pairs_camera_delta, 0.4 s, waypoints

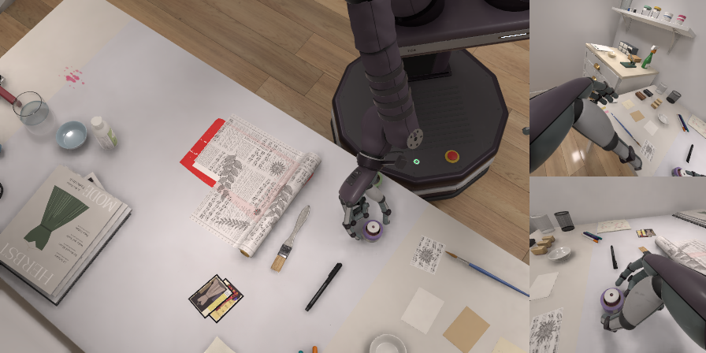R 251 120 1508, 35 82 44, -88 45 -14, 38, tips 15 4 140, 15 79 141, 7 35 78, -9 32 69, -22 32 62. L 579 -46 1295, -64 66 38, -53 -75 41, 114, tips 15 24 137, 21 -109 141, 4 -109 141, -13 -110 136, -28 -111 118. Camera 2209, -7 -43 -90

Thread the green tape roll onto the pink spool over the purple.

R: position x=-5 y=-52 z=-29 rotation rx=-0.7 ry=-3.1 rz=-6.1 grip=+5 thumb thumb_x=+0 thumb_y=-3 thumb_z=+0 index index_x=+0 index_y=+3 index_z=+0 middle middle_x=+0 middle_y=+0 middle_z=+1 ring ring_x=+0 ring_y=+0 ring_z=+1 little little_x=+0 little_y=+0 little_z=+1 | L: position x=+0 y=+0 z=+0 rotation rx=-0.1 ry=+0.0 rz=+0.0
